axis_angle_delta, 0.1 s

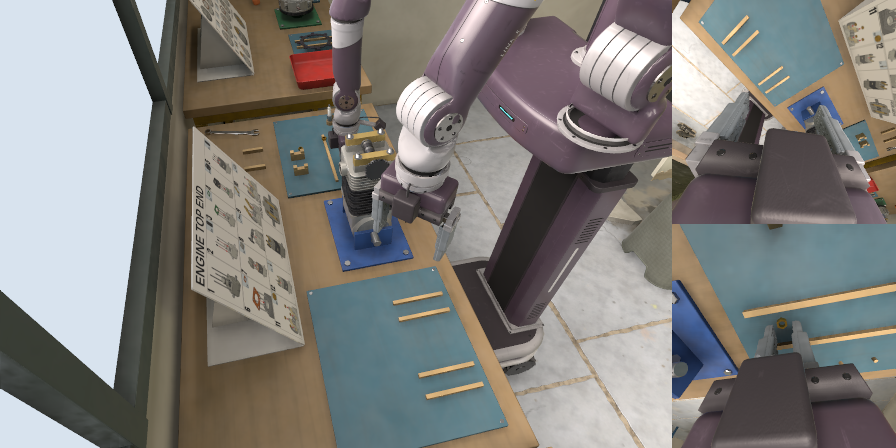R 389 -220 13, 0 0 -100, 0 -100 0, 25. L 398 268 282, 0 0 -100, 70 -72 0, 94. Base. Camera 587 657 787, -12 -65 -75, -98 21 -2

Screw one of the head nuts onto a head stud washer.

right position: 0.1 0.0 0.0
base: 0.0 0.0 0.0
